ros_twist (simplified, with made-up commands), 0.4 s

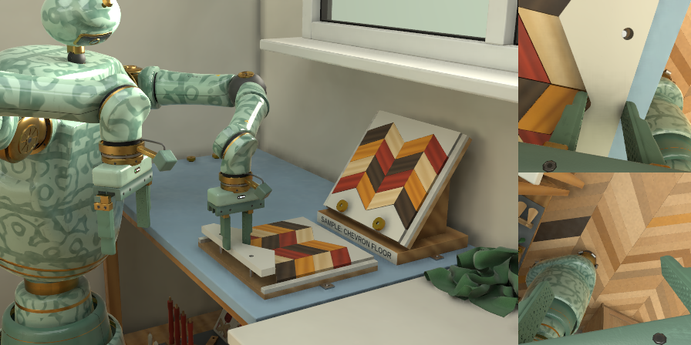R 417 -382 215, 0 0 -100, 0 -100 0, 110. L 476 -19 65, 0 0 -100, -69 -72 0, 36. Base. Camera 925 -1315 628, -28 92 -29, 96 29 0

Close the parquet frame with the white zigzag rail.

right_twist: {linear: {x: 0.000, y: 0.000, z: 0.000}, angular: {x: 0.00, y: 0.00, z: 0.00}}
right_gripper: {position: 0.110}
left_twist: {linear: {x: -0.001, y: -0.001, z: -0.029}, angular: {x: 0.00, y: 0.00, z: 0.00}}
left_gripper: {position: 0.024}
cmd_vel: {linear: {x: 0.000, y: 0.000}, angular: {z: 0.000}}
